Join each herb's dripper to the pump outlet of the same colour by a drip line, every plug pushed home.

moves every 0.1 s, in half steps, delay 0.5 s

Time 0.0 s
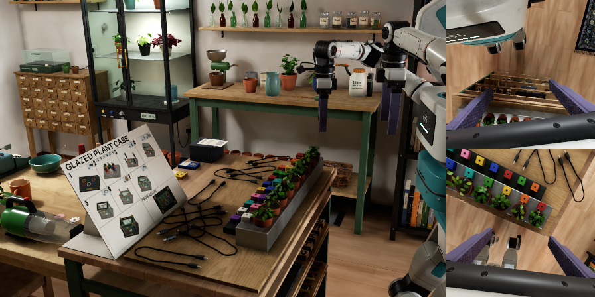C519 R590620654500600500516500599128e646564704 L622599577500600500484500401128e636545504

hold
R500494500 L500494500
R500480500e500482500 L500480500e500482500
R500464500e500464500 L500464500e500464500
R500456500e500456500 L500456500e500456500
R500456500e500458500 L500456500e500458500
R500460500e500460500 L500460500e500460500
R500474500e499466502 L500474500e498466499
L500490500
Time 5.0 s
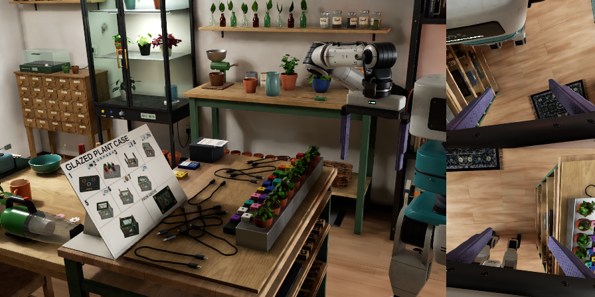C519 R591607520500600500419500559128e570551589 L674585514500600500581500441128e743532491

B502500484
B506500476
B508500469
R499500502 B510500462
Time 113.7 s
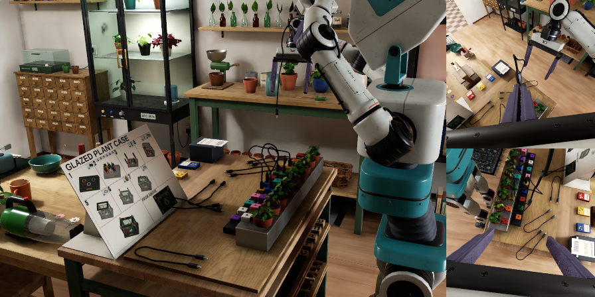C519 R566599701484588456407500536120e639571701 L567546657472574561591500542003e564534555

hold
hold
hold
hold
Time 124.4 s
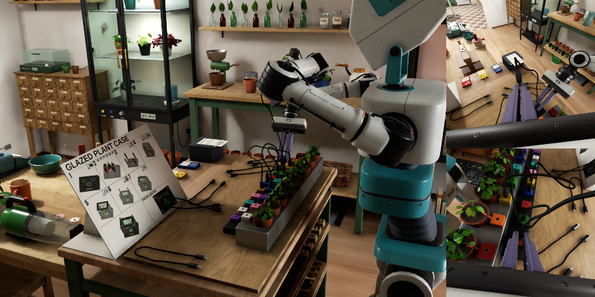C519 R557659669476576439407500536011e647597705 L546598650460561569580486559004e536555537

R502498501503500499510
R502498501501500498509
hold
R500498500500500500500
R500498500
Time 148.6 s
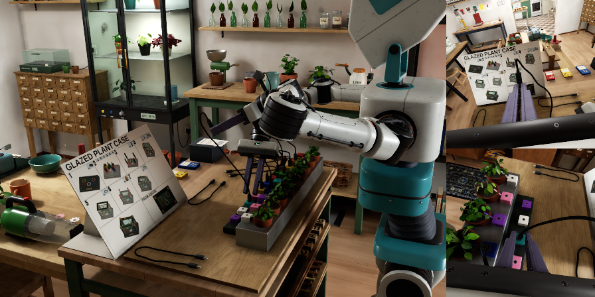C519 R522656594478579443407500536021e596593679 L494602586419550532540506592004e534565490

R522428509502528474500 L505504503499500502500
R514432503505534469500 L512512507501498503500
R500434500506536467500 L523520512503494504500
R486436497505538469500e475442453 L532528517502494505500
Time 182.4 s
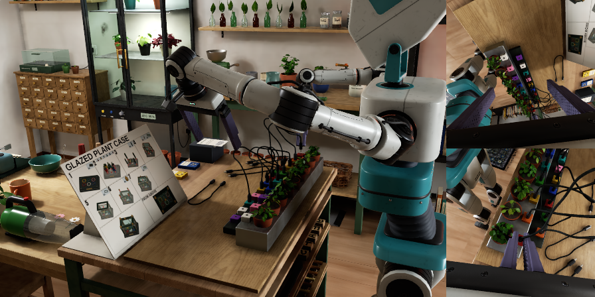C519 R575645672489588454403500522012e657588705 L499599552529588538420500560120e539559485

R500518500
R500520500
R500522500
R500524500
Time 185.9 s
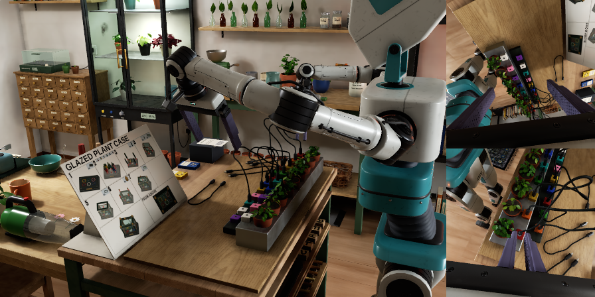C519 R576636679489588455403500523017e657585705 L499599552529588538420500560120e539559485

R383500524523536487500
R383502524524538488500
R389506523523538490500
R406526520525538491500
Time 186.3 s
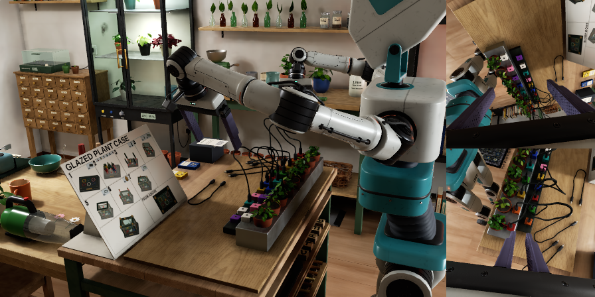C519 R564626686490592462406504533023e641578703 L499599552529588538420500560120e539559485

R426550520526536493500e422504445
R449578519524534497500e452516468
R470598518522532498500
R484606514517526498500
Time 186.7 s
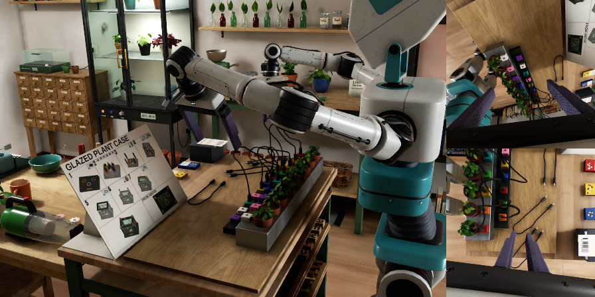C519 R539626692493598479419506558023e614573692 L499599552529588538420500560120e539559485

R488602510512516499500
R493584505506508501500
R496562503
R497540501
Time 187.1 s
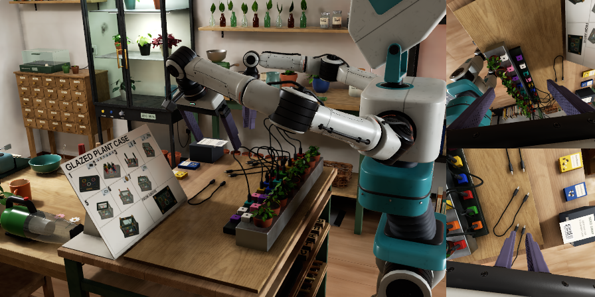C519 R525639695496600498437499578023e601577683 L499599552529588538420500560120e539559485

R498522499
R500508500
hold
hold
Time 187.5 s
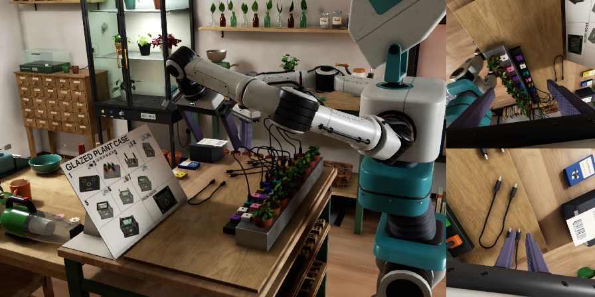C519 R523659697497600506446493584023e599586682 L499599552529588538420500560120e539559485

hold
R498506499
R498514499500498500500e497502496
R499526497500494500500e496508498
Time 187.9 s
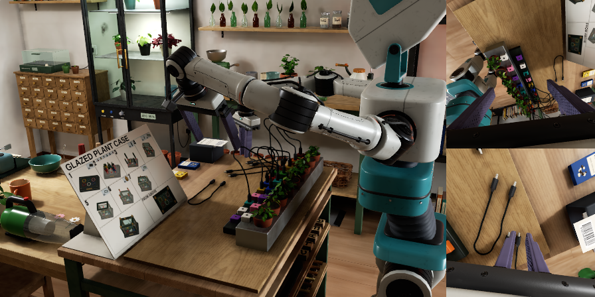C519 R523663697496600506446493584023e599588682 L499599552529588538420500560120e539559485

R499532497500494500500e498512499
R500534500
R500528500500498500500
R500518500
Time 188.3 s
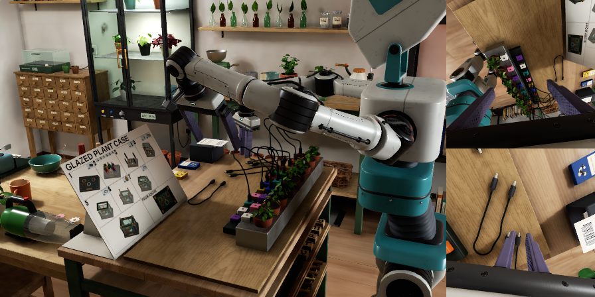C519 R523665697496600506446493584023e599588682 L499599552529588538420500560120e539560485

R500510500500500500477
R500504500
hold
hold
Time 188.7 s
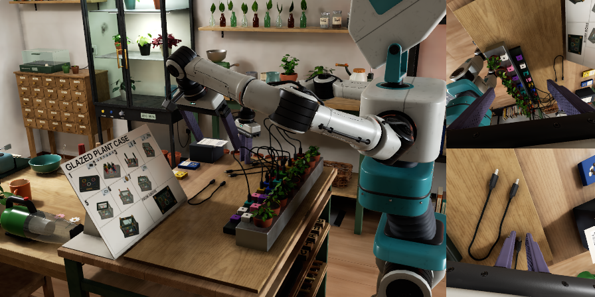C519 R522671697496600506443493582023e598591681 L499599552529588538420500560120e539559485

hold
hold
hold
R500498500
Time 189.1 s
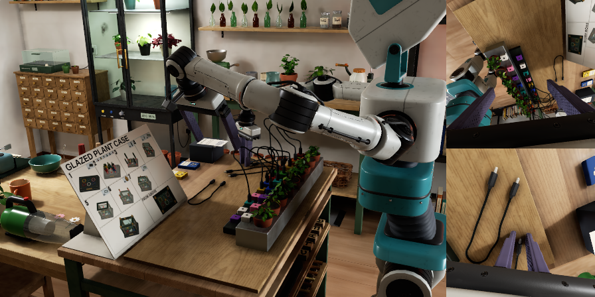C519 R522673697496600506443493582012e598592681 L499599552529588538420500560120e539559485

R500494500
R500486500
R500478500500498500500
R501468498499496502500
R502460496499492502500
R503450495498486504500
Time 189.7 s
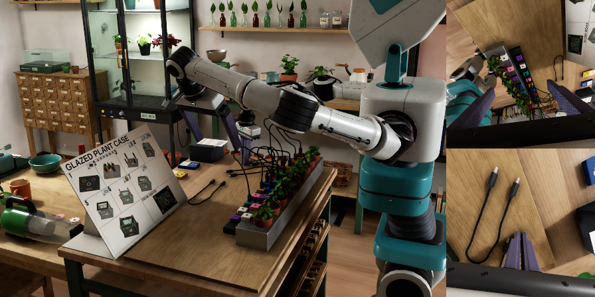C519 R523673697496600506443493582004e598592681 L499599552529588538420500560120e539559485

R501442494498480504500
R502434492497474505500e519462515
R504426488497468505500
R502416488498462508500
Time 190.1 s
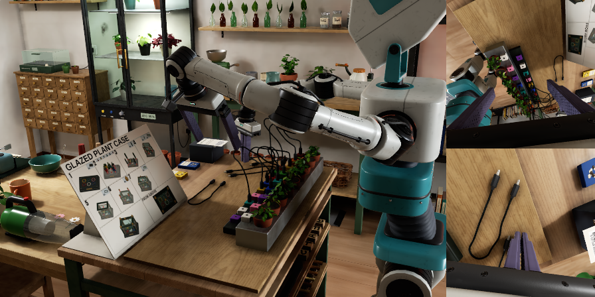C519 R523667697495600506441493581004e600588683 L499599552529588538420500560120e539559485

R501410485499458511500
R502406483500450513500
R502404483499444515500
R503404481501442516500e528468510
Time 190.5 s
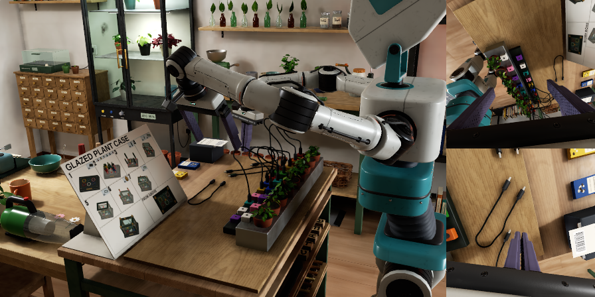C519 R523653695491600503429491569004e605581687 L499599552529588538420500560120e539559485

R502406479502442517500e526468507
R500404478503440520500e522472505
R500404479505440521500
R503406477508442523500
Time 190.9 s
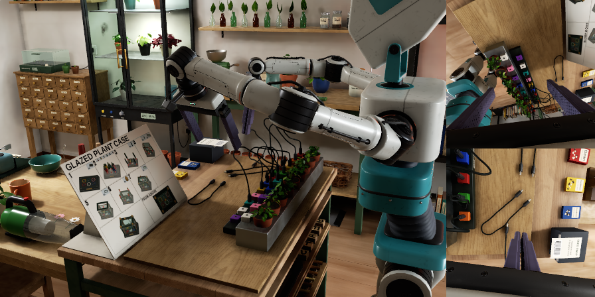C519 R523633692481598498410484540004e612574691 L499599552529588538420500560120e539559485

R502408474510442523500
R502410470510442523500
R504414463511444526500e513478498
R505418457513446527500e519478499
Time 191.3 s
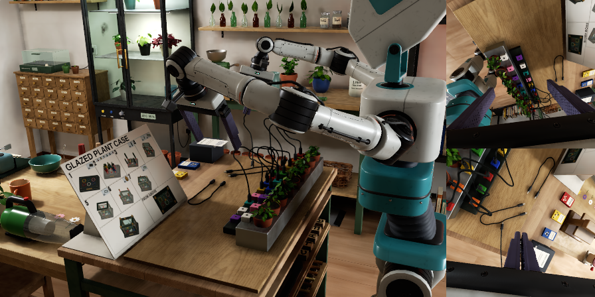C519 R524611687470595489405469496004e616567692 L499599552529588538420500560120e539559485

R505420453515446528500
R506424446515448531500
R507428440517448532500
R509430437519450533500
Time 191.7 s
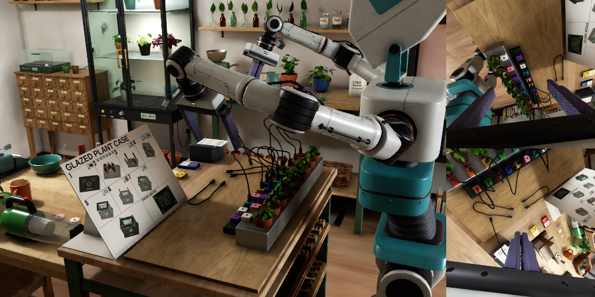C519 R524590681460590480423456454004e619563692 L499599552529588538420500560120e539560485

R508432429521452534500
R508436425522452534500e508488497
R509442423522454534500e506488497
R510446421522456534500e502494496
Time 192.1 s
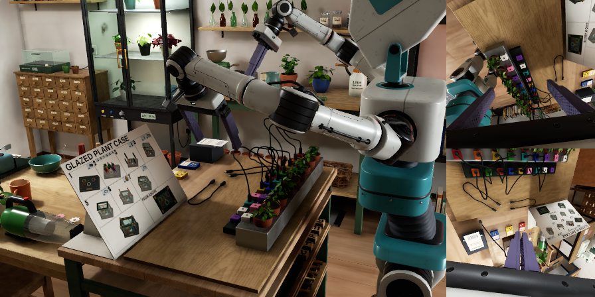C519 R526573670450582472460450423003e622560691 L499599552529588538420500560120e539559485

R510452417521460534500e497496496
R512460413518466530500e496494495
R514466410517470527500e493492492
R513472407515474524500e489490487
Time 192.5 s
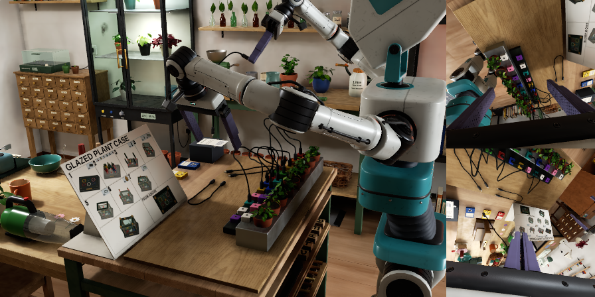C519 R528558654442573465505460408004e623557691 L499599552529588538420500560120e539559485

R512480405512478520500e485490485
R514486405509482516500e484486483
R514492410507486513500e483482480
R512498418504492509500e484482478
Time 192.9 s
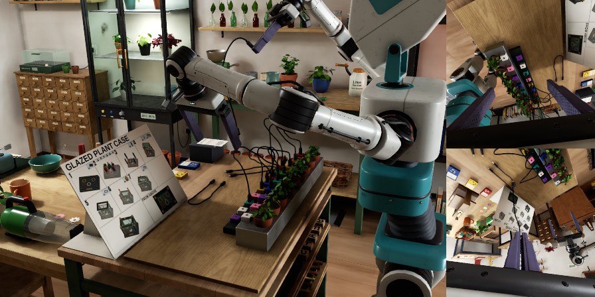C519 R530548635436565459539481410004e622555689 L499599552529588538420500560120e539559485

R511502424503496506500e485482476
R509502432e485482476
R508502443500498500500e487482477
R508502455
